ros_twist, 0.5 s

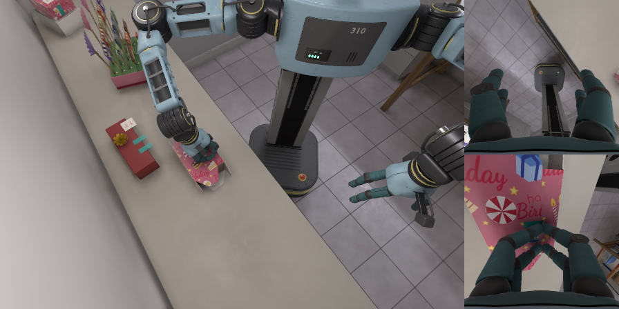R 370 -338 934, -11 25 -96, -67 70 26, 0, tips 19 -5 129, 19 9 131, -19 8 131, -19 -6 131. L 509 115 1119, 0 0 -100, 0 -100 0, 112, tips 19 66 131, 19 -66 131, -19 -66 131, -19 66 131. Base. Camera 718 -192 1680, -43 -8 -90, -14 99 -2

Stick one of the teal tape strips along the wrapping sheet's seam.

right_twist: {linear: {x: 0.002, y: -0.001, z: 0.001}, angular: {x: 0.00, y: 0.00, z: 0.00}}
right_gripper: {position: 0.004}
right_thumb: {thumb_x: 0.000, thumb_y: -0.009, thumb_z: 0.000}
right_index: {index_x: 0.000, index_y: 0.010, index_z: 0.002}
right_middle: {middle_x: 0.000, middle_y: 0.009, middle_z: 0.002}
right_ring: {ring_x: 0.000, ring_y: -0.009, ring_z: 0.002}
left_twist: {linear: {x: 0.001, y: 0.000, z: 0.000}, angular: {x: 0.00, y: 0.00, z: 0.00}}
left_gripper: {position: 0.112}
left_thumb: {thumb_x: 0.000, thumb_y: 0.000, thumb_z: 0.000}
left_index: {index_x: 0.000, index_y: 0.000, index_z: 0.000}
left_middle: {middle_x: 0.000, middle_y: 0.000, middle_z: 0.000}
left_ring: {ring_x: 0.000, ring_y: 0.000, ring_z: 0.000}
cmd_vel: {linear: {x: 0.000, y: 0.000}, angular: {z: 0.000}}
